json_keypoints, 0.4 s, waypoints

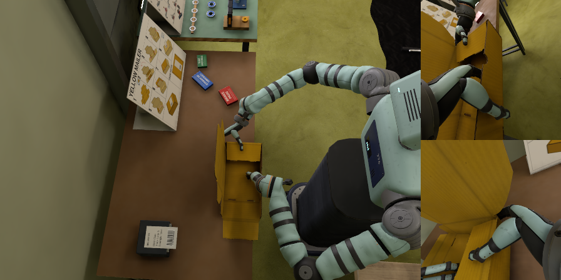R 554 -115 872, -9 95 -30, 94 -2 -34, 81, tips 17 -10 102, 18 89 104, 4 89 105. L 441 23 841, -7 12 -99, -58 81 14, 81, tips 13 5 104, 18 -89 104, 4 -90 105. Base. Camera 556 455 2183, 5 -42 -90, -100 -4 -4
{"right": {"points": [564.7, -228.7, 907.8, 506.5, -113.8, 889.3, 601.1, -115.3, 855.3], "thumb": [16.9, -9.9, 102.0], "index": [17.8, 89.1, 104.1], "middle": [3.5, 89.3, 105.3]}, "left": {"points": [449.2, 8.4, 960.3, 411.7, 63.1, 848.4, 469.7, -17.9, 834.6], "thumb": [13.2, 5.3, 103.6], "index": [17.8, -89.0, 104.3], "middle": [3.8, -90.2, 105.1]}, "base": [0.0, 0.0, 0.000]}

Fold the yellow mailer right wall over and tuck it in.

{"right": {"points": [566.5, -229.1, 902.2, 512.6, -114.5, 880.6, 599.0, -116.2, 850.3], "thumb": [6.4, -5.2, 101.7], "index": [17.8, 88.5, 104.4], "middle": [3.6, 89.9, 105.0]}, "left": {"points": [451.4, 8.2, 951.6, 411.6, 65.3, 841.8, 468.2, -15.1, 824.9], "thumb": [12.8, 5.3, 103.2], "index": [17.8, -88.9, 104.4], "middle": [5.7, -85.8, 106.6]}, "base": [0.1, -0.1, 0.000]}
